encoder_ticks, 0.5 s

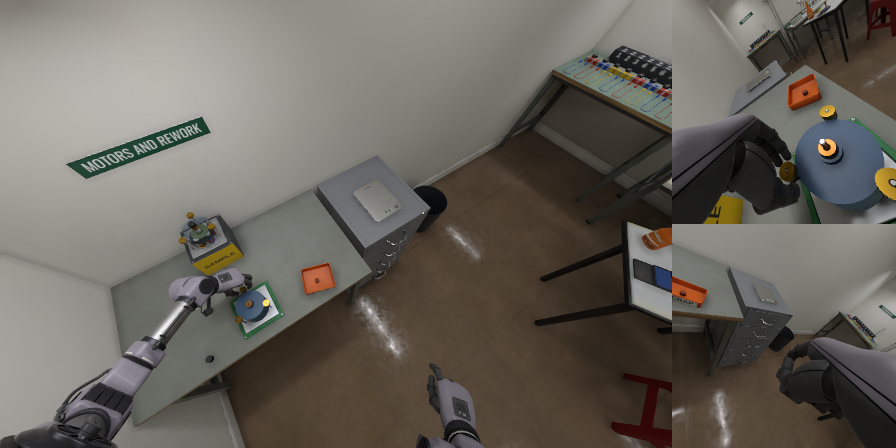R joints -44 -7 134 -2 -53 -7, 231 -251 246, 0 0 -100, 100 0 0, 0, tips 32 78 94, 26 110 121, 5 41 64, -11 37 59, -27 36 54. L joints -15 34 83 67 -44 -55, 335 437 104, -2 0 -100, -84 55 2, 31, tips 15 -24 124, 23 -70 125, 5 -70 126, -11 -40 65, -27 -38 59. Torso joints 702. Base. Camera 223 21 1019, 47 15 -87, 31 -95 0
1549,1963,3570,2029,1444,1972,0,32,78,94,26,110,121,5,41,64,-11,37,59,-27,36,54,1877,2437,2997,2806,1548,1423,31,15,-24,124,23,-70,125,5,-70,126,-11,-40,65,-27,-38,59,702,0,0,2048

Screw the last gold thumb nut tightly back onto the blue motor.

1549,1963,3570,2029,1445,1972,0,32,78,94,27,110,121,5,40,64,-11,38,58,-27,36,54,1816,2282,3034,2092,1687,2350,31,15,-24,124,22,-70,125,5,-70,125,-11,-40,66,-27,-38,59,702,0,0,2048
